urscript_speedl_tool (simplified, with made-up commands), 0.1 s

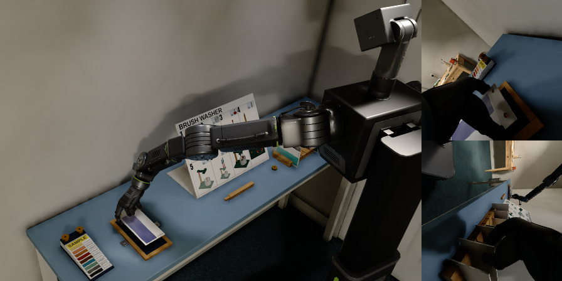R 624 1080 1608, -49 71 51, -72 -1 -69, 19, tips 13 24 104, 20 55 105, 5 55 105, -9 34 55, -18 33 50. L -194 1113 1082, 12 99 -7, 73 -4 68, 74, tips 13 5 104, 19 -83 105, 5 -79 105, -8 -35 48, -18 -34 44. Base. Camera 1157, 5 58 81, 100 -8 0

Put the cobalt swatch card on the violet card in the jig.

right: speedl(in_tool([0.000, 0.000, 0.000, 0.00, 0.00, 0.00]), a=5)
right: rq_move(197)
right: set_thumb([0.000, 0.000, 0.000])
right: set_index([0.000, 0.000, 0.000])
right: set_middle([0.000, 0.000, 0.000])
right: set_ring([0.000, 0.000, 0.000])
right: set_little([0.000, 0.000, 0.000])
left: speedl(in_tool([0.000, 0.000, 0.000, 0.00, 0.00, 0.00]), a=5)
left: rq_move(71)
left: set_thumb([0.000, 0.000, 0.000])
left: set_index([0.000, 0.000, 0.000])
left: set_middle([0.000, 0.000, 0.000])
left: set_ring([0.000, 0.000, 0.000])
left: set_little([0.000, 0.000, 0.000])
set_base([0.000, 0.000, 0.00])
